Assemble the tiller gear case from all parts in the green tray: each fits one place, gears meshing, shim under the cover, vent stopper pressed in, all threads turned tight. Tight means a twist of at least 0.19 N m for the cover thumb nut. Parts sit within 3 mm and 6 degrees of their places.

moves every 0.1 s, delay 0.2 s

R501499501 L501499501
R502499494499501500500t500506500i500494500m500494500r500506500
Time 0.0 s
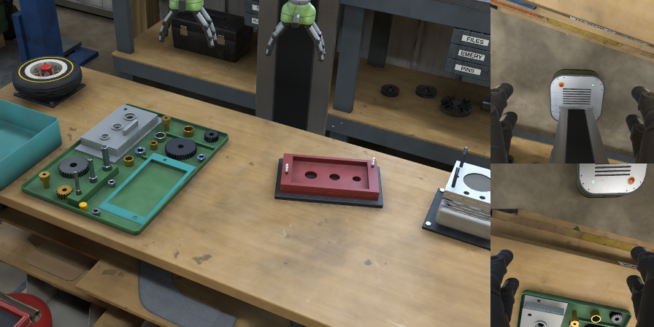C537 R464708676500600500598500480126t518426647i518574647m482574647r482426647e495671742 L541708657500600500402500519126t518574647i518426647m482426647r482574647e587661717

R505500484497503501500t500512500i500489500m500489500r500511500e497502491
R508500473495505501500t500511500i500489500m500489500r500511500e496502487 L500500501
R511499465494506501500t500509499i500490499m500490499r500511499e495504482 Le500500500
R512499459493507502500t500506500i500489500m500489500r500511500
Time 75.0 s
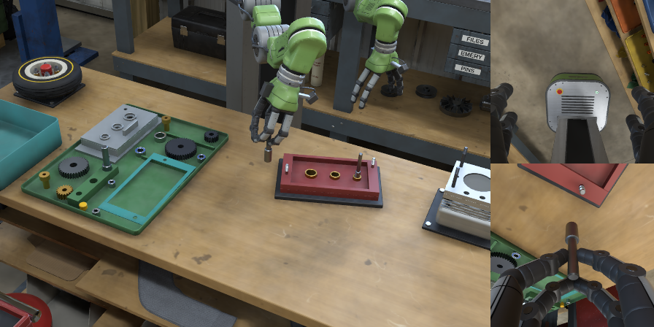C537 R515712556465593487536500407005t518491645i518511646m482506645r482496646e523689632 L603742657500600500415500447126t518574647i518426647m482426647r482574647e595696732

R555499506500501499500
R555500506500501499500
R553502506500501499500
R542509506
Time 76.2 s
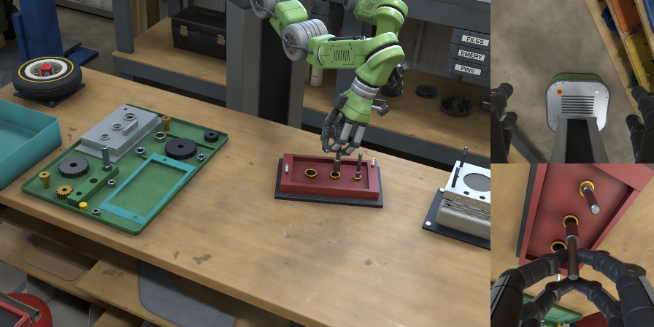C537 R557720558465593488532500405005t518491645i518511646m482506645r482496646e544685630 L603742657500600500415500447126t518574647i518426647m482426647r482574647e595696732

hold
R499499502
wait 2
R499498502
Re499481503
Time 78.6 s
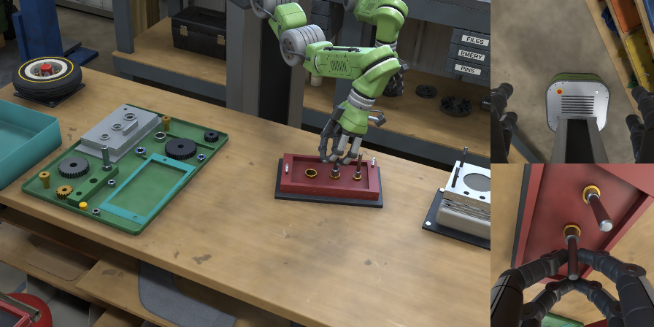C537 R557729559465593488532500405005t518490646i518511646m482506646r482496646e542690632 L603742657500600500415500447126t518574647i518426647m482426647r482574647e595696732

Rt500499499i500501499m500501499r500499499
Rt500498499i500502499m500502499r500498499
Rt500497500i500503500m500502500r500498500
Rm500502500r500498500
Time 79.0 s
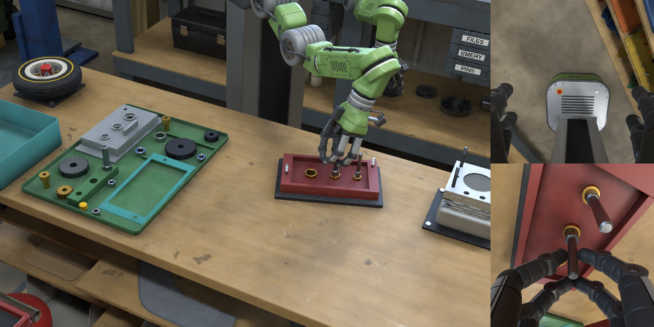C537 R557729559466593488532499405010t518488646i518514646m482509646r482494646e542690632 L603742657500600500415500447126t518574647i518426647m482426647r482574647e595696732

Rt500499500i500500501m500502500r500498500
Rm500504500r500493500
Rt500500501m500504501r500493501
Rt500499501m500504501
hold
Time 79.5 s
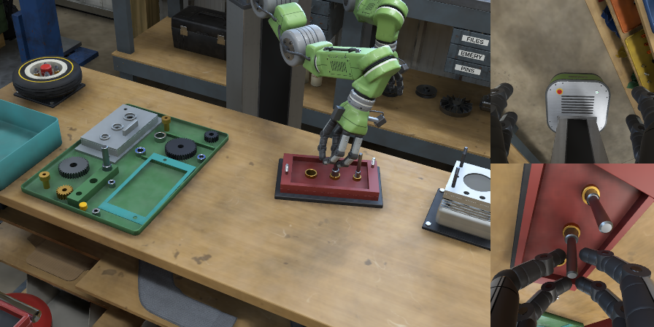C537 R557729559466593488532499405014t518486646i518515646m482511646r482491646e542690632 L603742657500600500415500447126t518574647i518426647m482426647r482574647e595696732

R500497502
R500491502i500501500r500499500
R500483501
R499476501
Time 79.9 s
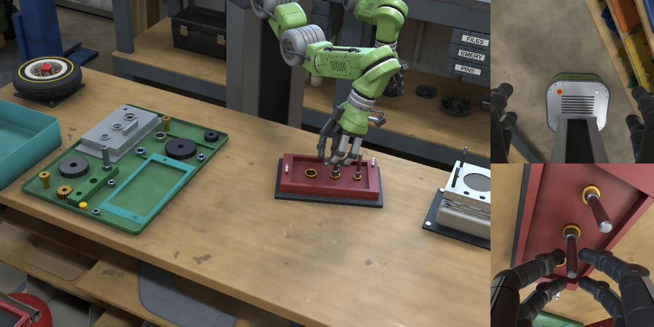C537 R557728559466593488532499405014t518485646i518515646m482515646r482485647e542690632 L603742657500600500415500447126t518574647i518426647m482426647r482574647e595696732

R495473501t500498500i500502500m500503500r500497500
R479481502501501499500i500502500
R462491502501502497500t500498500m500502500r500498500
R450499503502503497500
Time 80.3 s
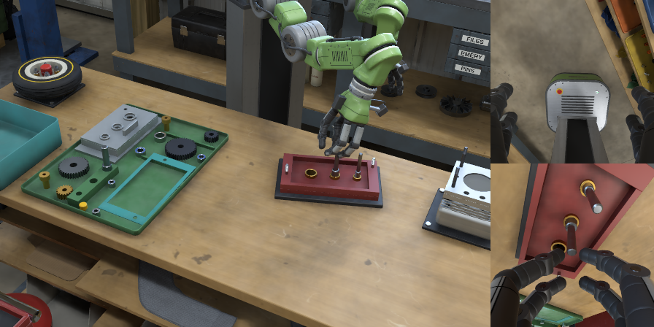C537 R556720559466593488532499405016t518484647i518516646m482516646r482484647e543686631 L603742657500600500415500447126t518574647i518426647m482426647r482574647e595696732

R446499503502503497500
R445499503502503497500
R446499502501503497500
R446499502501503497500
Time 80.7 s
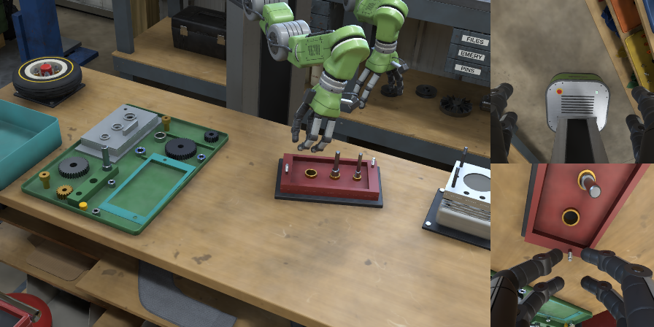C537 R538718560470595490529500404019t518483647i518517647m482518646r482482647e532687633 L603742657500600500415500447126t518574647i518426647m482426647r482574647e595696732

R447499502502503496500
R447499502502503496500
R446499502501503497500
R446498502501503497500
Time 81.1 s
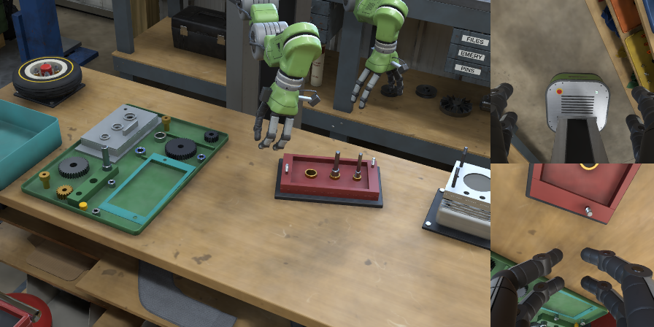C537 R516718561475597493525499403019t518482647i518518647m482518646r482482647e520689635 L603742657500600500416500447126t518574647i518426647m482426647r482574647e595696732

R446499503501503497500
R447499502501503497500
R447499502501503497500
R447498501501503496500
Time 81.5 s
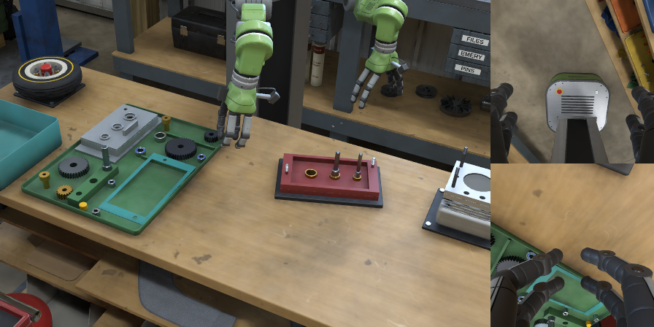C537 R493718562480598496521500402019t518482647i518518647m482518646r482482647e509689635 L603742657500600500415500447126t518574647i518426647m482426647r482574647e595696732

R446498501501503496500
R446498501500503497500
R446498501500503497500
R447498501500503497500
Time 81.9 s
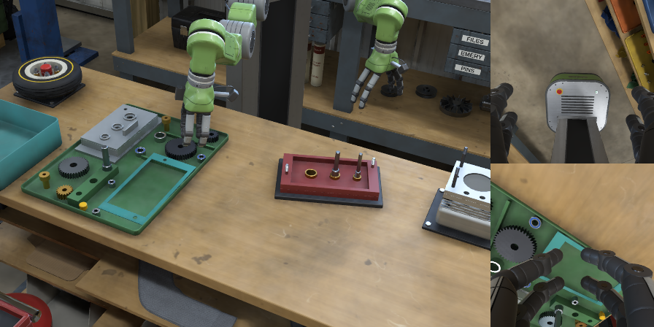C537 R471718563486599498516501401019t518482647i518518647m482518646r482482647e497687633 L603742657500600500415500447126t518574647i518426647m482426647r482574647e595696732

R447498501500503496500
R447498501500503496500
R447498501500503497500
R447498500500503497500
